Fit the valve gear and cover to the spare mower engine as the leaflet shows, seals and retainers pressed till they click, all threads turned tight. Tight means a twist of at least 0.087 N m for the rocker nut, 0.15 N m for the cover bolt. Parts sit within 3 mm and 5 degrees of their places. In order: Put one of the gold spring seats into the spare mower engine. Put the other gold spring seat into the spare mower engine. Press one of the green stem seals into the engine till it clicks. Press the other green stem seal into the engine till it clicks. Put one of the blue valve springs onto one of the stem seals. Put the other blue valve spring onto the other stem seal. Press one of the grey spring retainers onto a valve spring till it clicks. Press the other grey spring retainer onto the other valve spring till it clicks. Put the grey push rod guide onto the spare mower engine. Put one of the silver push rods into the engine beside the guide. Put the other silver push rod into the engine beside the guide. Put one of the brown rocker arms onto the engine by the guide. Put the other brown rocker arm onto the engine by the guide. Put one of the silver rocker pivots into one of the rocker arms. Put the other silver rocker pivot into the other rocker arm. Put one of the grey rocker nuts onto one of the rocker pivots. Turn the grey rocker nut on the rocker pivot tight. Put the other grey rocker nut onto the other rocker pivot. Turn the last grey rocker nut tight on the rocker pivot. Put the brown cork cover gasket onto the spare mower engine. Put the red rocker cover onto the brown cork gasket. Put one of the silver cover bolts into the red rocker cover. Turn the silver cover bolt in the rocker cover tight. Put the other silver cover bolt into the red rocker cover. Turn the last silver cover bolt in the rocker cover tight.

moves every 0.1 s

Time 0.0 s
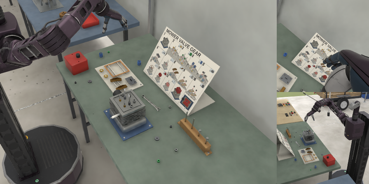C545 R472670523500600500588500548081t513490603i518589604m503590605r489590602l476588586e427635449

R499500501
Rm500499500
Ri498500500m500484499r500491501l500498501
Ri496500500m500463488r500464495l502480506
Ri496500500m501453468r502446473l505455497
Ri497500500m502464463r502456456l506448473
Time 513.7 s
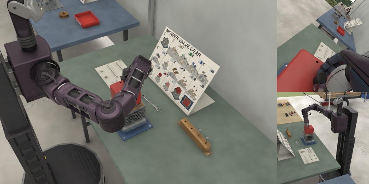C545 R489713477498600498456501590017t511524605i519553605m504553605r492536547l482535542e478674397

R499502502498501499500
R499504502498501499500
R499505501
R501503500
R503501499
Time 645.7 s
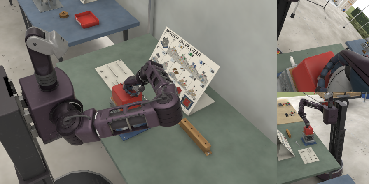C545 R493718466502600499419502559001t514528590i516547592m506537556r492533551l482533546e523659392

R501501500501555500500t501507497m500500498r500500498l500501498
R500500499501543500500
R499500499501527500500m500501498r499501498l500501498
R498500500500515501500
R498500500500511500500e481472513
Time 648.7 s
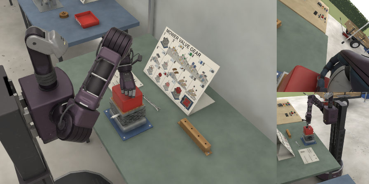C545 R493718465501600500525499403002t514528591i515547593m506538553r491535547l481535543e483631438

R499500500t500494501i499504499
Rt500495501
Rt500496500
Rt500496500i500501500
R499500502499488501500t501495500e503500497
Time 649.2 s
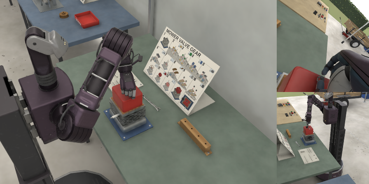C545 R493718464501600500525500403007t514525590i515552592m506538553r491535547l481535543e483631438

R499500501499468501500e515502490
R500500501499450500500t501495501e523503483
R501500501500443500500t500499501i500502500m500500501r500500501l500500501e527503479
R501500500500442500500t500504499m500499504r500499503l500499503e526503477
R500499501500443500500t500505500m500498506l501498504e515495476
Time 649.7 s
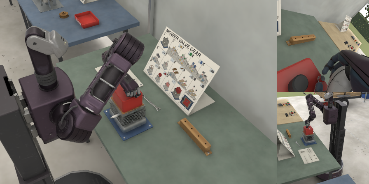C545 R493719464500600499585499447012t515521591i515554592m506537554r492535548l481535544e493632430

R500499501500443500500m500499506r500499505e505487475
R500499501500442500500m500500505l500500502
R499500500499442500500r500499503l500500501
R500500501499443500500m500500502r500500502l500500501e533510455
R501500501500443500500r500500502l500500501
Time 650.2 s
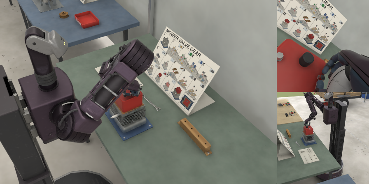C545 R493718465501600499591500541008t515525591i515554592m506536561r492533553l482534548e501629415

R501500502500443501500l500500501e530515446
R500500501500443501500l500500501
R499500502500442501500r500500501e522521451
R499500502500451500500e516518464
R501500502501466500500
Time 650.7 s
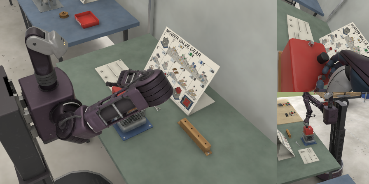C545 R493719465501600499527501596008t515525591i515554592m506536562r492533555l482534549e513637392

R500500502500478501500l501499501
R499500502500482501500
R497500501499483500500
R498500502499483500500e482479516
R499500504500484500500
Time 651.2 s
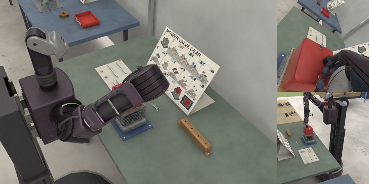C545 R493719465500600499486501599007t515525591i515553591m506536562r492533556l482533550e507631394

R500500505500478499500e534547478
R500501502499469500500e548578470
R501502500499464501500i499504502e537577482
R499501500499472501500i499503501
R497499500500486501500i500501500
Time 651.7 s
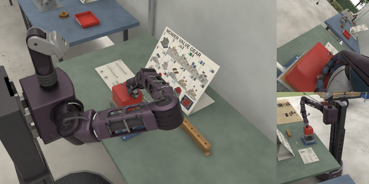C545 R494719466500600500443500582008t515525591i514555592m506536562r492533556l482533550e522657386

R497499500500496500500i500499500
Ri500499499
R500500500
R500500501500492500500
R499500501499472500500
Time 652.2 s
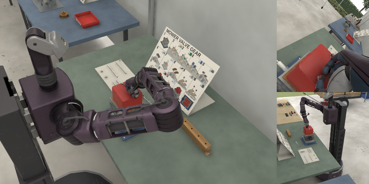C545 R493718466500600500438500578008t515525591i515554591m506536562r492533556l482533550e522659386

R498500501499454500500
R497500501499444500500e504523537
R497500501500450500500
R497500501500470500500
hold
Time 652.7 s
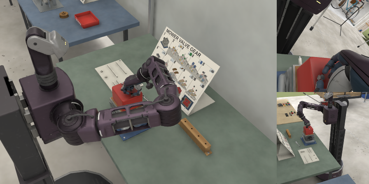C545 R493719466500600500401500516008t515525591i515554591m506536562r492533556l482533550e524669400

hold
R499499500
hold
hold
R499501501500503500500
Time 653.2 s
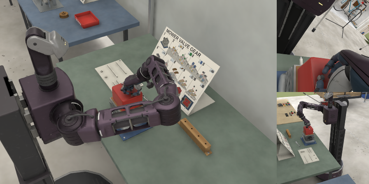C545 R493718466500600500401500515008t515525591i515554591m506536562r492533556l482533550e524669401

R499501500500505500500t500504500i501495500
R499501500
R499500500500502500500
Ri500495500
Rt499497500
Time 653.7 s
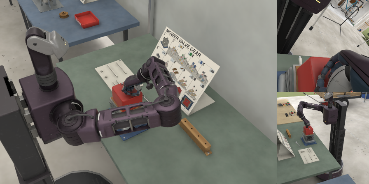C545 R493719466500600500402500520003t515528591i515550592m506536562r492533556l482533550e524669399

Rt500499499i500498499
Rt500503497i501496497m500500499r500501498l500500499
Rt501508496i502493495m500500497r500500497l500500498
R499499501500504500500
R500499501500522500500t501507497i502491495m500500497r500500498l501500498e500492484
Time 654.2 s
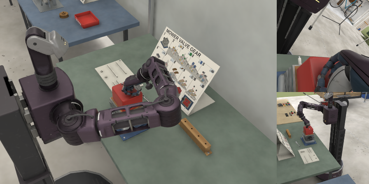C545 R493719466500600500403500524002t515529589i516548591m506536559r492533553l482533548e524669399

R500499500500542500500m500500497r500500498l501500498
R501499499500553499500r500500498e496475464
R500499499500556500500m500500497r500500498l500500498
R500499500501548500500r500500498l500500498e487458482
R499499500501539500500
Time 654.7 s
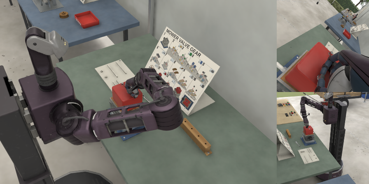C545 R494719466500600499446501584002t515529590i518548592m506536555r492533550l482533545e522656386

R499500500501534500500m500501498r500500498l500501498e477447506
R499500499500532500500e477454510
R498500499499531500500e489478505
R498500499499529500500e505508497
R500500500500530500500t503508497m500501499r500501499l500501499e512522497
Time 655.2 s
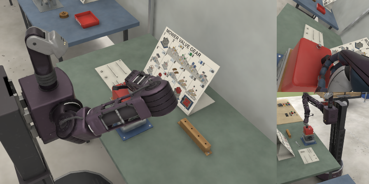C545 R494719465500600500501500600002t513529590i518548592m506537553r492533548l482534544e516642388

R500500500500537499500
R500501500500547499500
R499500500500554499500e495492540
R499500500500558500500r499501499e483478553
R498500500500558499500e464460562
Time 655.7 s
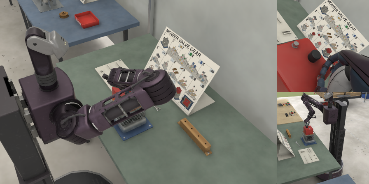C545 R494719465499600500574501567003t515529590i518548592m506538553r492535547l482535543e515643400

R498499500499557499500e455460560
R498499500499558499500e449465557
R498499500499558499500e451475549
R499499501500558499500e470494539
R499499501500559499500
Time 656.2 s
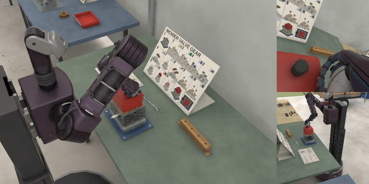C545 R493719464500600500597500477002t515528590i518547591m506538553r491535547l482535543e495629425

R499500501500558500500e489510526
R498500501499558500500t503508496i499493496r500501500e481504525
R498500501499557500500e478501522
R498500501500557500500i500494497e475499521
R498499501500544500500t501504498i501497498e478498516
